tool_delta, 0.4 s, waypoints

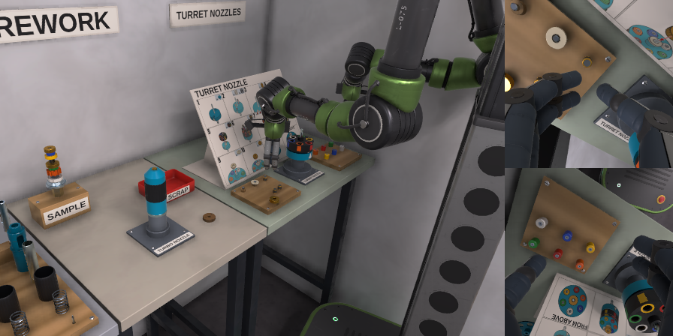R 329 459 1227, 0 100 0, -11 0 -99, 88, tips 0 -53 145, 12 52 147, -12 52 147. L 88 527 1058, 1 100 0, 16 0 99, 15, tips 0 17 146, 12 -16 147, -12 -16 147. Base. Camera 602, 3 46 89, 100 -6 0

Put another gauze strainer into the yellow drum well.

R500500500500500500499t500500500i500500500m500500500 L511496513500501496500t500500500i500500500m500500500 B500500500
